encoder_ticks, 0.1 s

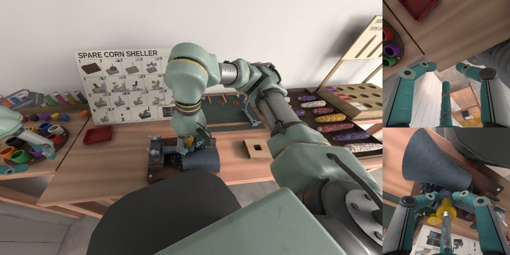R joints 90 30 -65 134 -125 137 163, 327 -113 87, 1 0 -100, 31 95 1, 29, tips 0 -24 146, 19 11 146, -19 10 145. L joints 123 55 -100 118 -106 118 -83, 395 267 148, 1 0 -100, -27 -96 -1, 45, tips 0 30 146, 27 -15 147, -26 -16 146. Torso joints 195. Base. Head -22 47. Camera 99 -30 430, 63 -26 -73, -37 -93 0
3071,2384,1306,3574,626,3610,3905,29,0,-24,146,19,11,146,-19,10,145,3450,2672,906,3393,843,3394,1107,45,0,30,146,27,-15,147,-26,-16,146,195,0,0,2048,1798,2583

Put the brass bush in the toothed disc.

3071,2380,1309,3575,628,3612,3910,14,0,-10,140,4,2,138,-5,3,138,3451,2672,906,3394,843,3394,1107,45,0,31,146,27,-15,147,-26,-16,146,195,0,0,2048,1798,2583
